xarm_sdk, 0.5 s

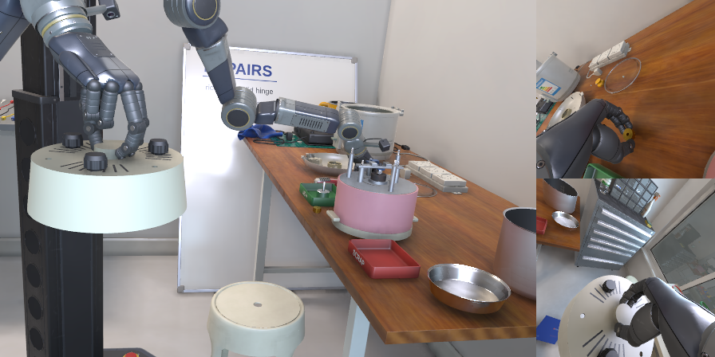R 409 -267 306, 0 0 -100, 99 15 0, 32, tips 14 23 124, 24 69 125, 6 71 125, -10 43 56, -22 42 51. L 372 675 33, 0 0 -100, -12 -99 0, 15, tips 14 -32 124, 23 -63 125, 6 -62 125, -10 -42 56, -22 -42 51. Base. Camera 927 -674 460, -53 80 -28, 81 58 9
right.set_servo_cartesian([408.5, -267.2, 306.0, -179.9, 0.0, 98.4])
right.set_gripper_position(282)
right.move_thumb(14.3, 23.3, 124.2)
right.move_index(23.8, 69.4, 125.1)
right.move_middle(5.9, 70.9, 125.2)
right.move_ring(-10.0, 43.0, 55.7)
right.move_little(-21.8, 41.6, 50.9)
left.set_servo_cartesian([371.9, 675.1, 33.4, 179.7, 0.1, -6.8])
left.set_gripper_position(133)
left.move_thumb(14.5, -32.2, 123.8)
left.move_index(23.5, -62.5, 124.8)
left.move_middle(6.4, -61.8, 124.8)
left.move_ring(-10.5, -42.3, 56.3)
left.move_little(-22.0, -41.5, 51.2)
base.move(0.0, 0.0, 0.0)

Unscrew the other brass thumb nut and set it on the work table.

right.set_servo_cartesian([408.1, -267.4, 306.6, -179.9, 0.0, 98.4])
right.set_gripper_position(147)
right.move_thumb(17.0, 50.5, 116.0)
right.move_index(21.8, 55.6, 121.2)
right.move_middle(6.1, 57.6, 120.5)
right.move_ring(-10.4, 42.6, 55.7)
right.move_little(-21.1, 40.7, 51.6)
left.set_servo_cartesian([371.2, 675.8, 16.1, 179.9, 0.1, -6.7])
left.set_gripper_position(1)
left.move_thumb(16.0, -43.7, 120.5)
left.move_index(22.5, -56.4, 122.9)
left.move_middle(5.4, -56.9, 121.8)
left.move_ring(-10.7, -42.5, 56.2)
left.move_little(-21.4, -41.1, 51.4)
